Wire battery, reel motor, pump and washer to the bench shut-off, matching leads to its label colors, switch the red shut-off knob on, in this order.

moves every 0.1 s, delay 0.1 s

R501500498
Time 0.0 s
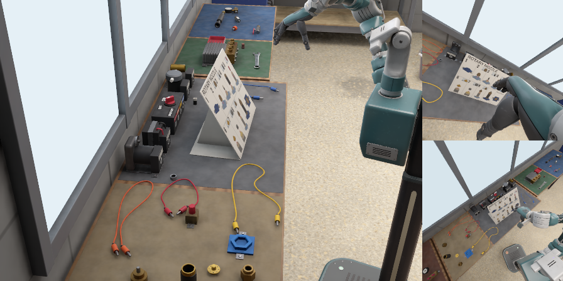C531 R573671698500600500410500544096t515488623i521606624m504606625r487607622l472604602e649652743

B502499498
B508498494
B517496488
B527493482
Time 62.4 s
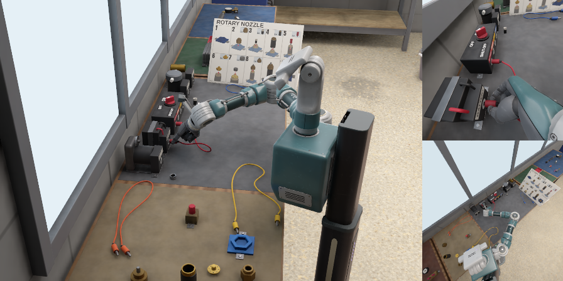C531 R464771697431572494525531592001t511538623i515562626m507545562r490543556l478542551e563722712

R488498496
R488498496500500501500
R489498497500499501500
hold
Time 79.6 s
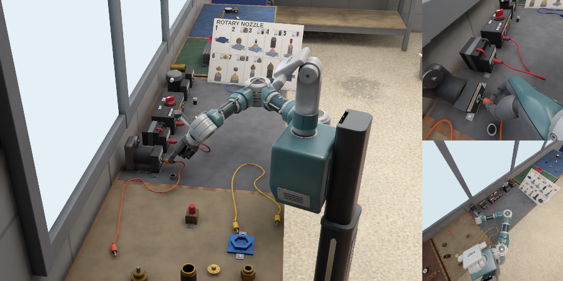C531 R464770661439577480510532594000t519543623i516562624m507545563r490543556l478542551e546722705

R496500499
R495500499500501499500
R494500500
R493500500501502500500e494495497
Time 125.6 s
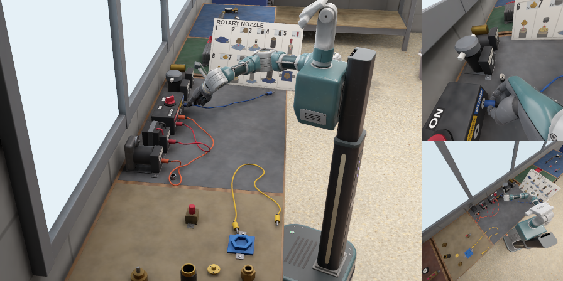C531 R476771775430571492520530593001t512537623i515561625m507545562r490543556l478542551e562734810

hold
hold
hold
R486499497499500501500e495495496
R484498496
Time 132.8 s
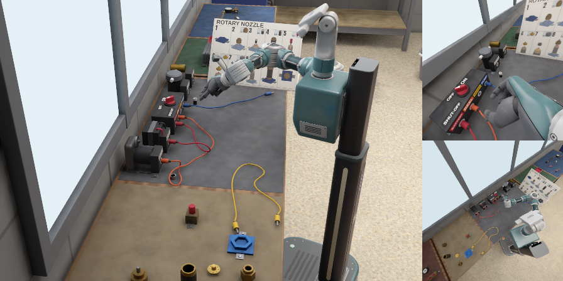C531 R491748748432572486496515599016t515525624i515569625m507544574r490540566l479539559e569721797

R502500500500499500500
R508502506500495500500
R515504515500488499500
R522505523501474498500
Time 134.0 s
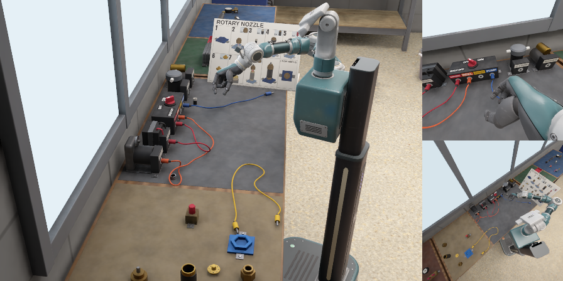C531 R512752769478576439413513547016t515525624i515569625m507544574r490540566l479539559e621716813

R519502520502467501500
R522503522502464501500
R524502523502459501500
R526503525502455502500
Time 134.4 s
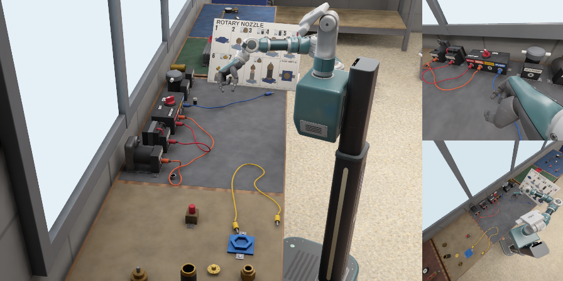C531 R521753778507578438401511503016t515525624i515569625m507544574r490540566l479539559e624718813

R528504526502452503500e472505500
R530505527502451503500e467503499
R531504527502451503500e464501498
R531504525502451502500e465502496
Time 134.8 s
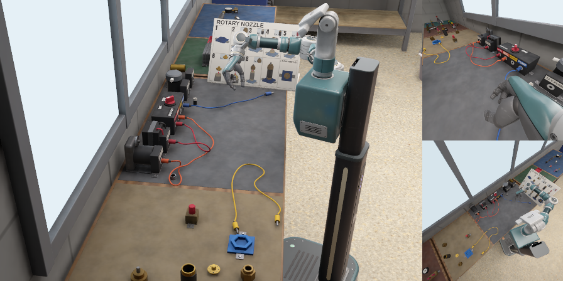C531 R533755790539580455418508444016t515525624i515569625m507544574r490540566l479539559e614720813

R530505524502451502500e467501495
R527506521501455502500e471498496
R522506517501461502500e480486497
R519504514501467502500
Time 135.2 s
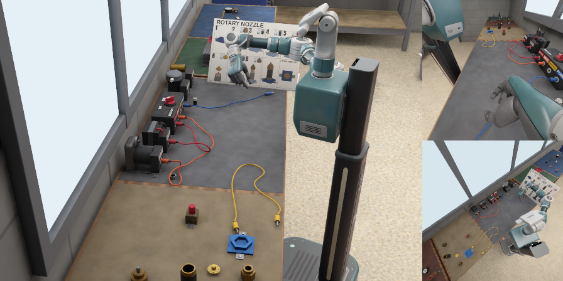C531 R544758801554583486466506406016t515525624i515569625m507544574r490540566l479539559e602720811

R518503512501467501500
R521506514500464501500e486456494
R523507516499460502500e490457493
R526510517498461502500e499474496
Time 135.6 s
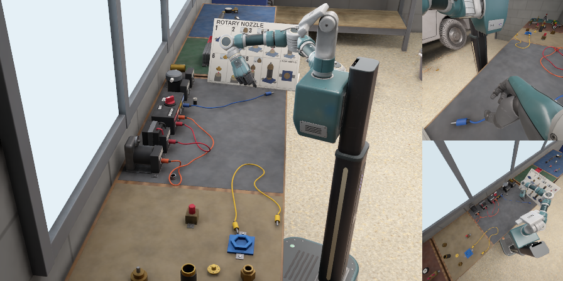C531 R552760808552584512512506401016t515525624i515569625m507544574r490540566l479539559e598708810

R526513517498466501500e507491500
R522514515499478501500e509502503
R515513511e508505503
R507508505500498500500e503503501
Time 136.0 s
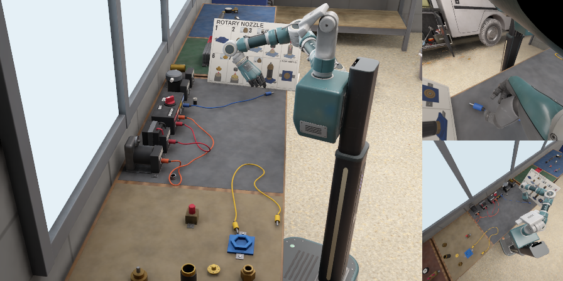C531 R560765816542586529550505413016t515525624i515569625m507544574r490540566l479539559e600701809

hold
R500499498
hold
hold
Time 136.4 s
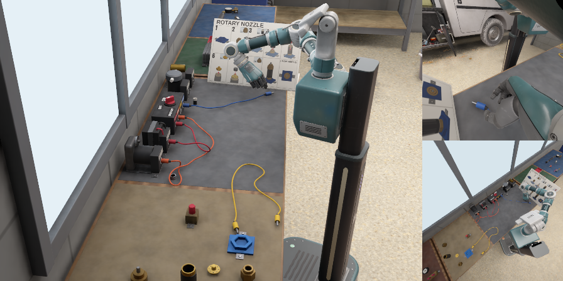C531 R561767817542586529550505414016t515525624i515569625m507544574r490540566l479539559e601701810

R505502500
R510506502500499500500
R514511504
R513514504500498500500
R510516502
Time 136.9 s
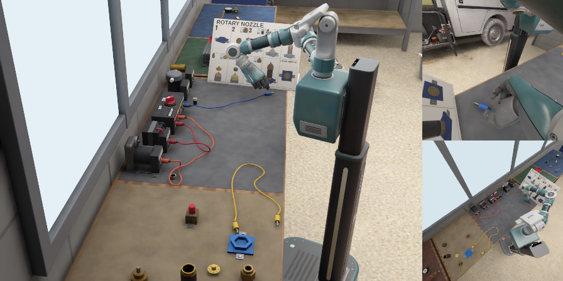C531 R564769818542586530551505414016t515525624i515569625m507544574r490540566l479539559e603703810

R506517500
R504516500
R502513500
R501509499
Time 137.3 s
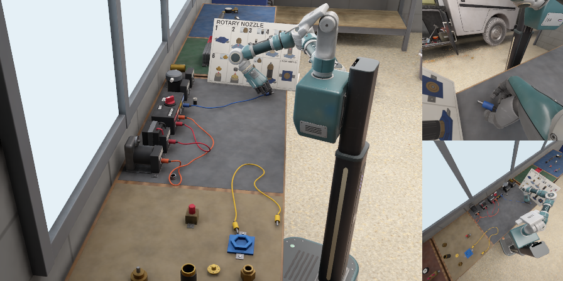C531 R567776819542586530552505415016t515525624i515569625m507544574r490540566l479539559e604706811

R500505498
R500502498
hold
hold
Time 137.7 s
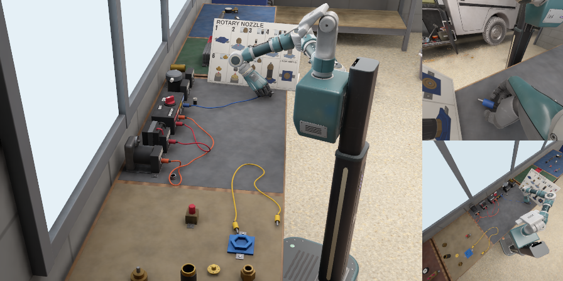C531 R567778819542586530552505415016t515525624i515569625m507544574r490540566l479539559e604707811

Rt500504500i500496500
R501500500
Ri500495500
Rt500503500i500495500
Rt500503501i500495500
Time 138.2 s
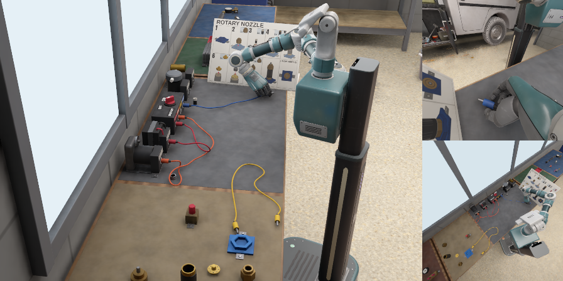C531 R568778819542586530552505415011t515529624i515566626m507544574r490540566l479539559e604707811

Ri500494500
Rt500503500i501493499
Rt500506500i501492500
Rt499502499i500497499
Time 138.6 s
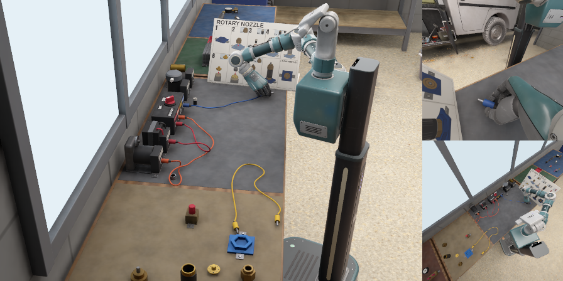C531 R568779819542586530552505415006t516532625i516561626m507544574r490540566l479539559e604707811

Rt500511496i501488496m500500499r500500499l500500499
Rt502521492i504479491m500500497r500500497l500500497
Rt503529488i505472487
Rm500500497r500500497
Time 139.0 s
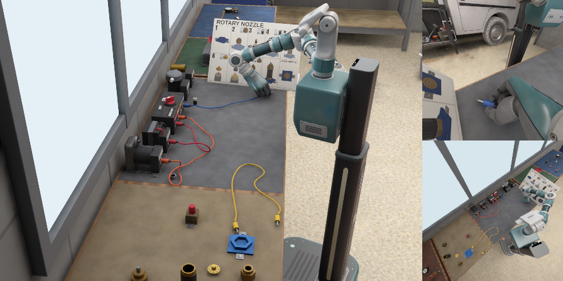C531 R568779819542586530552505415003t515534624i518560626m507544573r490540564l479539558e604707811

R501498498t503520493i501479491m500500497r500500497l501501498
Rt502511496i500487495m500500497l501501498
Rt503512496m500500497r500500497l501501498
Rm500500497r500500497l500500498
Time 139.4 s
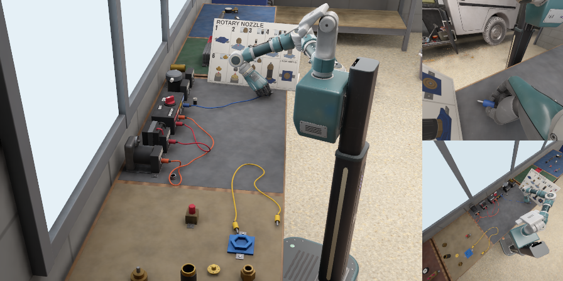C531 R568778819542586530552505415003t515533624i516560626m507544569r490540561l479540555e604707811

Rm500500497l500500498
R500497499m500500497r500501497l500500498
R500488498
R498475497m500500497l500501498e502489499
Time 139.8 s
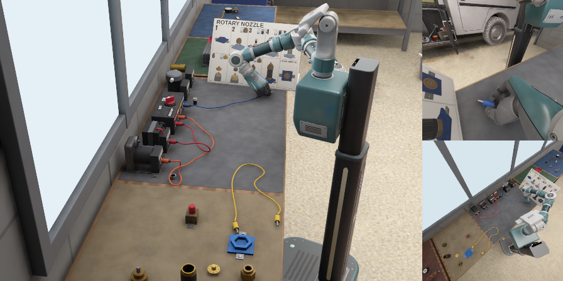C531 R568778819542586530552505415004t515533624i516560625m507544566r491541558l479540553e604707811

R493461492501508500500e501484498
R487453488502518501500m500501498r499501499e500482497
R482458487503531501500e499489498
R480468488503540500500t502515496i502485495r499501499l500501500e500492498
